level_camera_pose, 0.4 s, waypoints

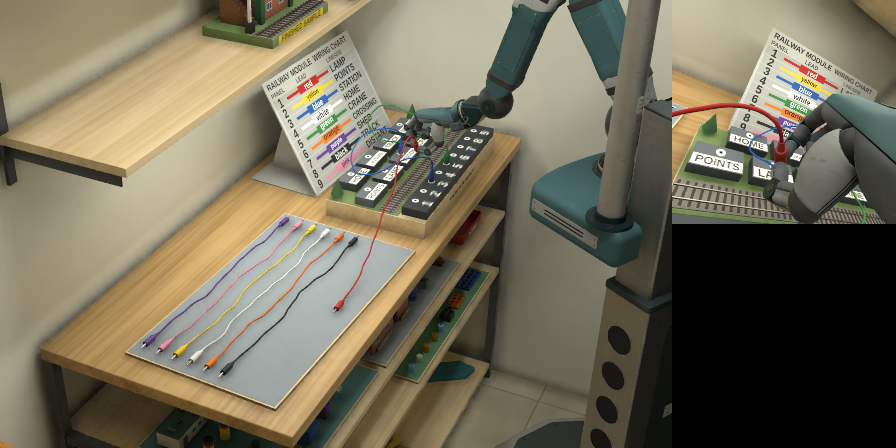R 184 1109 2145, -37 93 3, -64 -28 71, 1, tips 18 34 106, 18 56 108, 6 44 63. Base. Camera 2102, 0 52 85, 100 0 0
R546777786463593503436472571001t500500500i500500500m500500500 B500500500

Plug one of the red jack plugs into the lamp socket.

R541778804447585493469489594000t500508496i501493497
